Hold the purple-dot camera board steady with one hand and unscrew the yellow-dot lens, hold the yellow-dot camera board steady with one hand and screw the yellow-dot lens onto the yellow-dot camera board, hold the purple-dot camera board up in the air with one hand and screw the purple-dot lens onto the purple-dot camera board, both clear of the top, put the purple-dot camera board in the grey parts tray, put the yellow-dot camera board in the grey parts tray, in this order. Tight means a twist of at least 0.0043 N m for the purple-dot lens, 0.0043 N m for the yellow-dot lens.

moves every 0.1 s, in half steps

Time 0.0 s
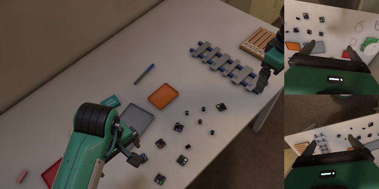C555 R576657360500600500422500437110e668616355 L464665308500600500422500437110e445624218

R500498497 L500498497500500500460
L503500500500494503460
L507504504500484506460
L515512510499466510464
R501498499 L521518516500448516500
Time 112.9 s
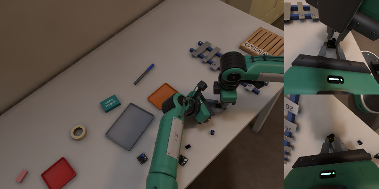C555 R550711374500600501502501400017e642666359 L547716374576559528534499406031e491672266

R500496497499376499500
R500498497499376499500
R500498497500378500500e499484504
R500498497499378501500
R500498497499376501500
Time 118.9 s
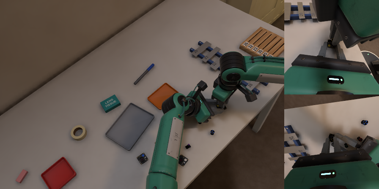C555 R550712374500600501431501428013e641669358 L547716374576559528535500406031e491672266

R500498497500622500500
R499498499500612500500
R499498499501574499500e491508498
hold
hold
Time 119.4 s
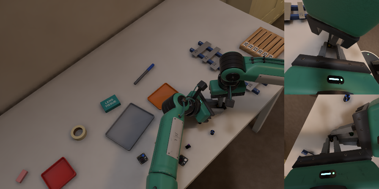C555 R550712374501600500400501497013e640672357 L547716374576559528535500406031e491672267

hold
R500496497500452500510
R500496497500404500504
R500496497500382500500
R499496499499380501500
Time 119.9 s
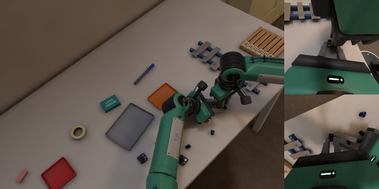C555 R550712374501600501423501437014e641670358 L547716374576558528534499406031e491672266

R500496497499382501500e499480507
R500498497500382500500
R500498497500382500500
R500498497500380500500
R501498496500380500500e499484504
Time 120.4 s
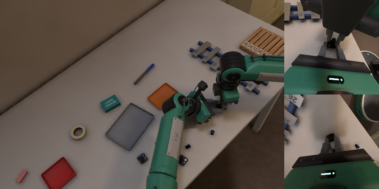C555 R550712374500600501520500402017e642666359 L547716374576559528534500406031e491672267

R500498497500380500500
R500500497500382500500
R500500497500382500500
R500498497500382500500e496482504
R500498497500380500500
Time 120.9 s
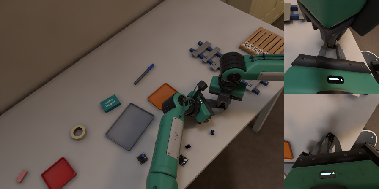C555 R550712374500600501592500461017e642662360 L547716374576559528534499406031e491672267

R501498499500380500500
R501500499500388500500
R500498497500428500500
R500498497500480500497
R500498497500542500496
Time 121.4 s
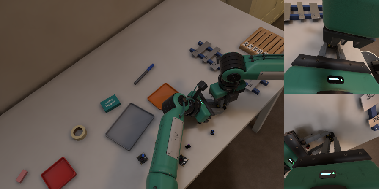C555 R550712374500600501596500529014e642660360 L547716374576559528534499406031e491672267

R500498497500590500500
R500498497500612500497e494512498
R500498497501616499500
R499498499501614499496
R500498497503616500509
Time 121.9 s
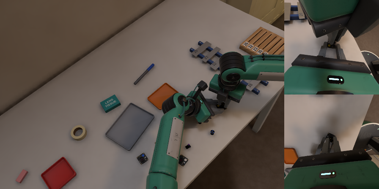C555 R550712374501600500576500435013e642663360 L547716374576559528535500406031e491672267

R500498497501616501500e497512497
R500498497501608501500
R500498497500570500500
R500498497500518500510
R500496497500458500504
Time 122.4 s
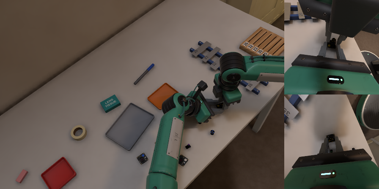C555 R550712374500600500529500404021e642666359 L547716374576559528534500406031e491672267

R500496497500410500497
R500496497500388500500e496484504
R500496497500386500500
R500496497500384500497
R500500497500386500500
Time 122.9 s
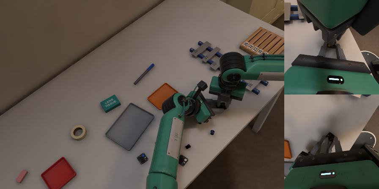C555 R550712374500600501596500473017e642662360 L547716374576559528534499406031e491672267

R501500499500386500500
R501498499500392500500e497486503
R500498497500430500500
R500496497500480500497
R500498497500542500496
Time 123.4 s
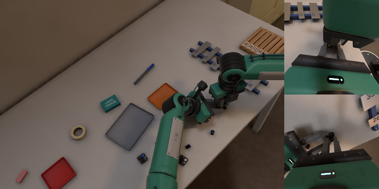C555 R551712374500600501595500530014e642660360 L547716374576559528534499406031e491672267

R499498499500590500500
R500498497500612500497
R500498497501616499500e496508499
R500498497503616500496
R499496499503614500509
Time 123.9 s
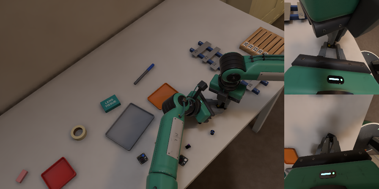C555 R550712374500600501576500435013e642662360 L547716374576559528534500406031e491672267

R500496497500616500500
R500498497500608500500
R500498497500568500500
R500498497500518500510
R500498497500458500504
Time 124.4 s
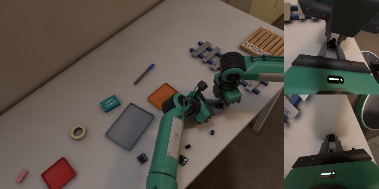C555 R550712374500600500529500404023e642666359 L547716374576559528534500406031e491672266

R500498497500412500497
R500496497500390500500e499482504
R500496497500384500500
R500496497500384500500
R501500499500384500497
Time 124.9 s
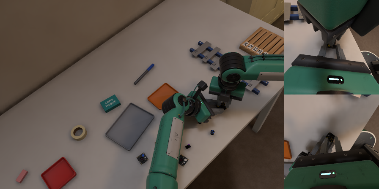C555 R550712374501600501596500473020e642662360 L547716374576559528534499406031e491672267

R500498500499384501500
R500498497499392501500
R500498497500432500500e497488503
R500498497500482500497
R500496497500542500496
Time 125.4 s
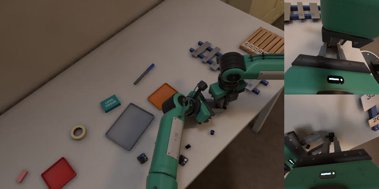C555 R550712375500600500596500529014e642660361 L547716374576559528534499406031e491672267

R500498497501588499500
R500498497503610500497
R500498497501616501500
R500498497500616500496
R500496497500616500509e494510498
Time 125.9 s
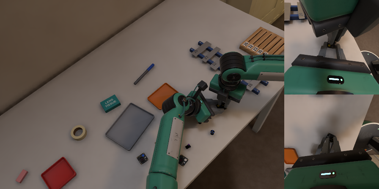C555 R551712375500600500583500444013e642663360 L547716374576559528534500406031e491672267

R500498497501616499500
R500498497503608500500
R500498497500568500500
R500498497500526500500
hold
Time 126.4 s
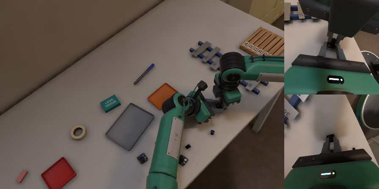C555 R551712375500600500524500403013e642665359 L547716374576559528534499406031e491672267

hold
R500496497500454500510
R500496497499406501504
R500496497499386501497e499484504
R500496497500386500500
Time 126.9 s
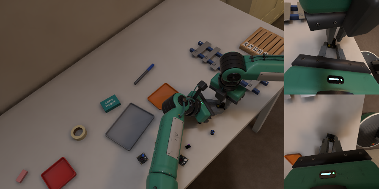C555 R550712374500600500577500436020e642664360 L547716374576559528534499406031e491672267

R499496499500386500500
R500500497500386500497
R500498497499384501500
R500498497499392501500e497488503
R501498499500432500500
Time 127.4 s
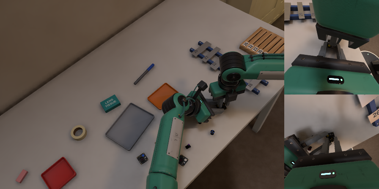C555 R550712374500600500596500529017e642661360 L547716374576559528534499406031e491672267

R501498499501482501497
R500498497501542501500
R500498497500588500497
R500498497500610500500
R500498497501616499500e494512498
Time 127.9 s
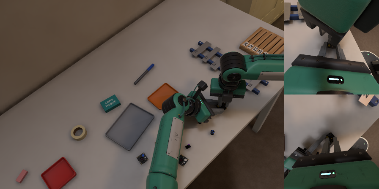C555 R550712374500600500598500482013e643662360 L547716374576559528534499406031e491672267

R500498497501616499496
R500498497500614500509
R500498497500616500500e494510498
R500498497500608500500
R500496497500570500500
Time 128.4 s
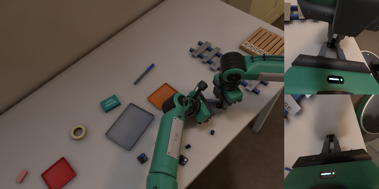C555 R551712374500600500529500404013e642665359 L547716374576559528534500406031e491672267

R500498497500520500510
R499496499500458500504
R500496497500410500497
R500496497500388500500
R500498497500384500500
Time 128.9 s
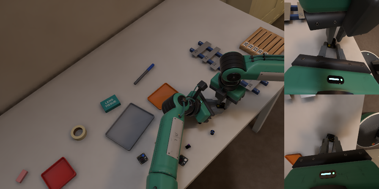C555 R551712374500600500570500428020e642664360 L547716374576559528534499406031e491672267

R500498497500384500497e496484504
R500498497500386500500
R500498497500386500500
R500498497499394501500
R500498497499430501500
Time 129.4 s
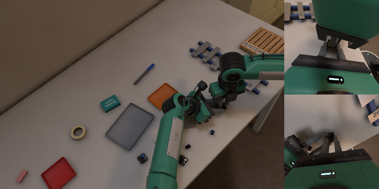C555 R550712374500600500597500523017e642661360 L547716374576559528534499406031e491672267

R501498499501480501497
R501498499503542500496
R500498497500590500500e496506499
R500498497500612500497
R500498497500614500500
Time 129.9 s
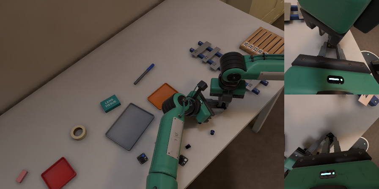C555 R551712374500600500596500472013e643661360 L547716374576559528534500406031e491672267

R500498497501614499496
R499496499501616499509
R500498497500616500500e494512498
R500498497500608500500
R500498497500568500500
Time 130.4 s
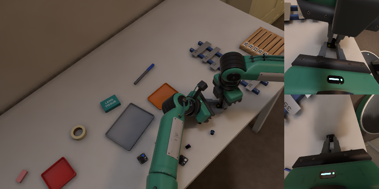C555 R551713374500600500535500406013e642665359 L547716374576559528534500406031e491672267

R500496497500520500510
R500496497500458500504
R500496497500410500497
R500498497501390501500e499484504
R500498497501384501500
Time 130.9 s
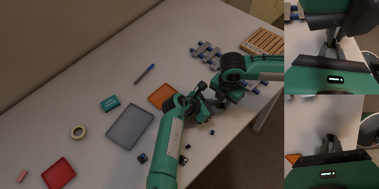C555 R550712374500600500577500436020e642664360 L547716374576559528534499406031e491672266

R500496497500384500497
R500498497500384500500
R499498499500386500500
R501498499500392500500e497488503
R500498497500430500500
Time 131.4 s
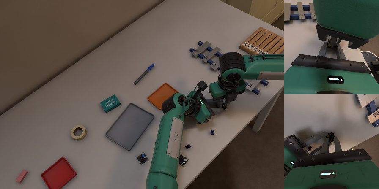C555 R550712375500600500595500530017e642660360 L547716374576559528534499406031e491672267

R500498497500482500497
R500498497500542500496
R500498497500590500500
R500498497500612500497
R500498497500614500500e496506499
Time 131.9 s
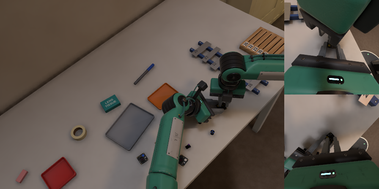C555 R550713374500600500596500472013e642662360 L547716374576559528534500406031e491672267

R500498497501616499496
R500496497501616499509
R500498497503614500500
R500498497501608501500
R500498497500570500500
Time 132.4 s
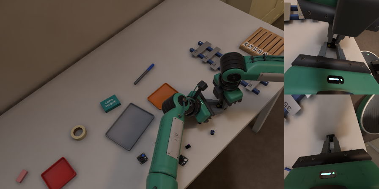C555 R551712374500600500529501404013e642665359 L547716374576559528534500406031e491672267

hold
R499498499500504500500
hold
hold
hold
R500496497500454500510
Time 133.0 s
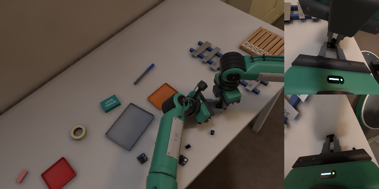C555 R550713375500600500527500404013e642665359 L547716374576559528535499406031e491672266

R500496497500406500504
R500496497500386500500e499484504
R500498497500386500497
R500498497499384501500
R500498497499384501497
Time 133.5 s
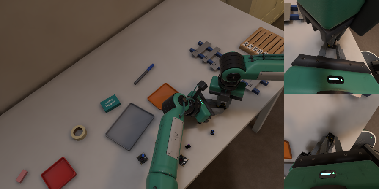C555 R550713374500600500593500463020e642662360 L547716374576559528534500406031e491672267

R500498497501384501500
R500498497501392501500e497486503
R500498497500432500500
R501496499500480500497
R500498497500538500496
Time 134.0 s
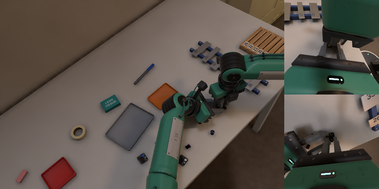C555 R550712375500600500595500530014e643660361 L547716374576559528534499406031e491672267

R500498497500584500500
R500498497500606500497
R500498497500610500500
R500498497501608499496e496506499
R500498497501606499509
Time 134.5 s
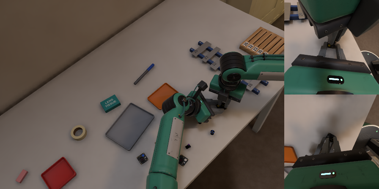C555 R551713375500600500580500440013e642663360 L547716374576559528534500406031e491672267

R500498497500608500500
R500498497500602500500
R500498497500564500500
R499498499500518500510
R500496497500460500504
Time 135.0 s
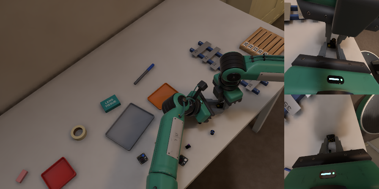C555 R550713375500600500539500408023e642665359 L547716374576559528534500406031e491672267

R500496497500416500497
R500496497500396500500
R500496497501392501500e496484504
R500498497501392501497
R500498497500392500500
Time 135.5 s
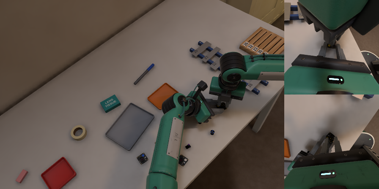C555 R550712374500600500597500477017e643662360 L547716374576559528534499406031e491672267

R500498497500392500500
R500498497500398500500
R501500499500436500500
R501498499500484500497
R500498497500540500496e497500500
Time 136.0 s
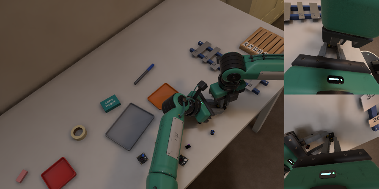C555 R550713375500600500596500529014e643661360 L547716374576559528534499406031e491672267

R500498497500582500500
R500498497500604500497
R500498497500608500500
R500498497501610499496
R500496497501608499509e494510498
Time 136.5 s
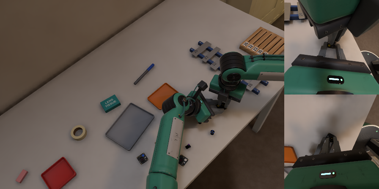C555 R551713375500600500586500448013e642663360 L547716374576559528534500406031e491672267

R500498497500608500500
R500498497500600500500
R500498497500564500500
R499496499500518500510
R500496497500460500504
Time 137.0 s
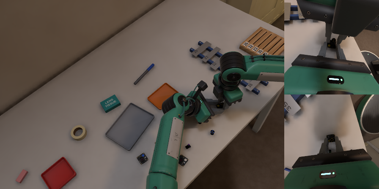C555 R550712375500600500538500408023e642665359 L547716374576559528534500406031e491672267

R500496497500416500497e496486504
R500496497501396501500
R500496497501392501500
R500498497500390500497
R500500497500392500500
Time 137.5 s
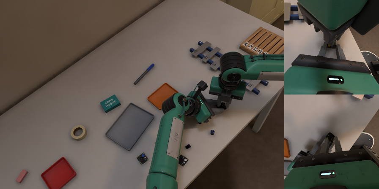C555 R550712374500600500597500477017e642662360 L547716374576559528534500406031e491672267

R500498497500392500500e497486503
R500498497500400500500
R501498499500436500500
R501498499500482500497
R500496497501540501496
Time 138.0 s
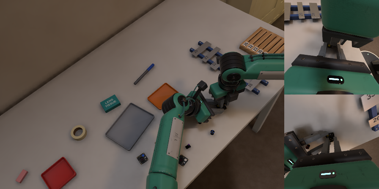C555 R550713375500600500595500530014e643660361 L547716374576559528534499406031e491672267

R500498497501584501500
R500498497500604500497
R500498497499608499500e493508499
R499498499500608500496
R499496499501608499509
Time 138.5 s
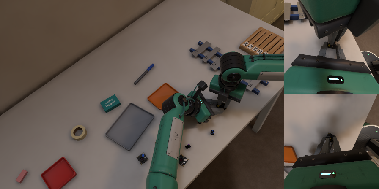C555 R550713375500600500580500440013e643662360 L547716374576559528534500406031e491672267

R500496497501608499500
R500498497500600500500
R500498497500564500500
R500498497500526500500
hold
